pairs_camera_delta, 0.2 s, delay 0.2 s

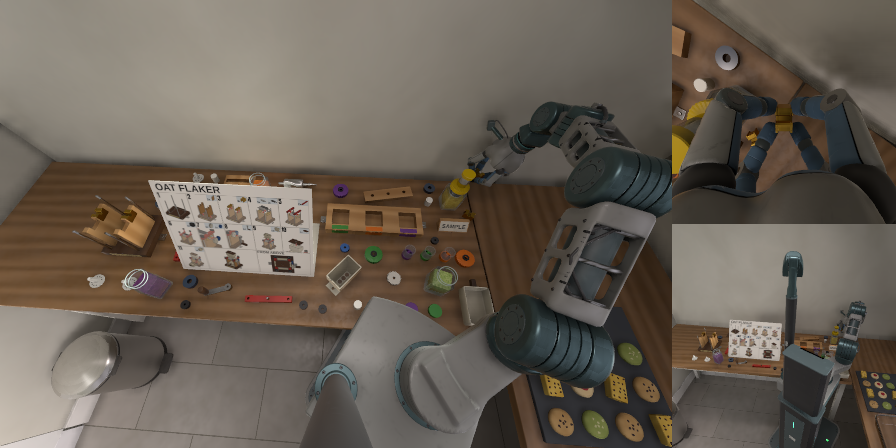R 487 -172 818, -12 29 95, 96 28 3, 28, tips 0 -23 156, 23 0 157, 0 23 156, -23 0 156. Base. Head 34 62. Camera 757, 0 -47 -88

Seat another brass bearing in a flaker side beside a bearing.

position x=+0 y=-3 z=-5 rotation rx=-0.1 ry=-0.1 rz=+0.0 grip=-15 thumb thumb_x=+0 thumb_y=+19 thumb_z=-10 index index_x=-29 index_y=+0 index_z=-18 middle middle_x=+0 middle_y=-31 middle_z=-18 ring ring_x=+30 ring_y=+0 ring_z=-18 | base forward=+0 left=+0 turn_left=+0.0
